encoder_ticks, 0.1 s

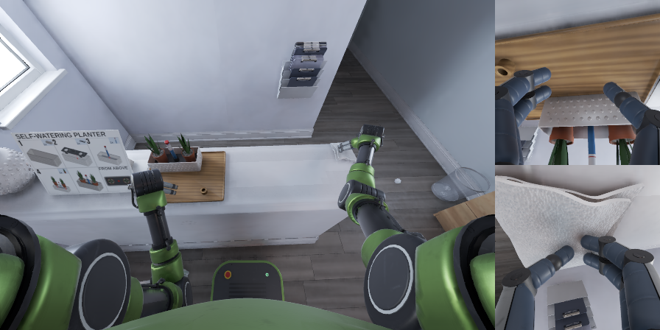R joints 29 40 53 -12 -58 -117, 715 -528 21, 36 25 -90, -20 96 19, 8, tips 0 -13 144, 12 12 145, -12 13 146. L joints 16 -9 134 -27 -89 -119, 439 350 98, 32 -7 -94, 21 98 0, 60, tips 0 39 145, 12 -38 147, -12 -38 147. Torso joints 677. Base. Head 0 56. Camera 104 -1 771, 56 0 -83, 0 -100 0
2374,2505,2647,1910,1382,721,8,0,-13,144,12,12,145,-12,13,146,2227,1946,3574,1745,1034,693,60,0,39,145,12,-38,147,-12,-38,147,677,0,0,2048,2047,2685

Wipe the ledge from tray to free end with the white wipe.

2315,2417,2786,1874,1308,765,11,0,-14,145,12,14,147,-12,13,146,2227,1947,3574,1744,1033,692,60,0,39,145,12,-38,147,-12,-38,147,677,0,0,2048,2046,2685
